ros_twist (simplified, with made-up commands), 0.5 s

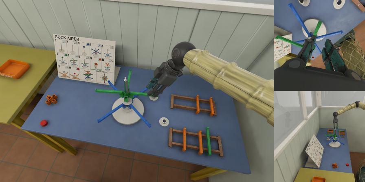R 694 -276 999, -11 38 -92, -95 -30 -1, 30. Camera 273 -302 1552, 58 14 -80, 25 -97 1

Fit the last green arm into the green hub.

twist: {linear: {x: -0.074, y: -0.218, z: -0.027}, angular: {x: -0.01, y: -0.01, z: 0.82}}
gripper: {position: 0.030}
